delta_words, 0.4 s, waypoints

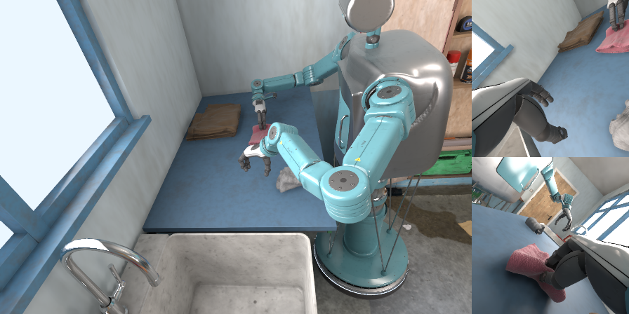R 8 739 1170, -4 89 -46, -8 -46 -89, 4, tips 16 33 124, 22 51 126, 4 52 127. L -37 647 749, -7 100 5, 84 9 -54, 60, tips 15 -10 124, 21 -84 126, 4 -84 125. Base. Camera 1634, -11 61 79, 99 17 0

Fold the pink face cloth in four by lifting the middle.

R right 1 down 15 away 12 tipnear 3 close 4t505541480i495472484m502483490 L right 0 open 1t500500500i500500500m500500500 B500500500
